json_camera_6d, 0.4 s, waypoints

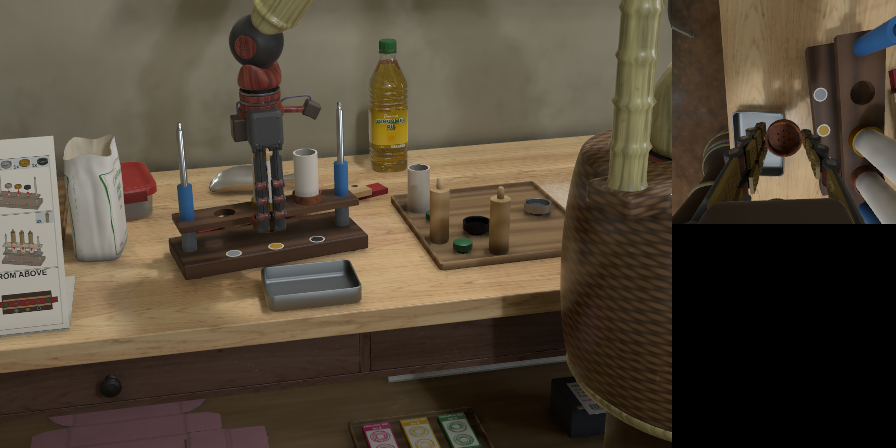R -110 -20 1640, 3 92 39, -24 -37 90, 49. Camera 742, -3 -92 -39
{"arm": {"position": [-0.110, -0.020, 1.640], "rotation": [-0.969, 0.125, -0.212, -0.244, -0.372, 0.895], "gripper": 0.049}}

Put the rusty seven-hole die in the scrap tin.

{"arm": {"position": [-0.080, 0.045, 1.620], "rotation": [-0.983, 0.104, -0.151, -0.179, -0.370, 0.912], "gripper": 0.039}}
